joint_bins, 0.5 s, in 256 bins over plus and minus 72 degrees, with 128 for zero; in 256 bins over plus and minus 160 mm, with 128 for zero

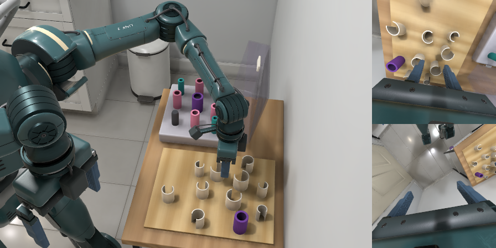R joints 141 26 -109 89 -45 97 -122, 404 -103 442, 0 0 -100, 0 100 0, 110. L joints 97 62 -109 96 92 -77 56, 467 351 114, -1 0 -100, -38 92 1, 48. Torso joints 403. Base. Camera 765 -342 1040, -36 59 -72, 86 52 0

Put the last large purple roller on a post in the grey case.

128 128 128 127 128 128 128 255 122 92 128 94 136 131 129 111 127 128 128 128
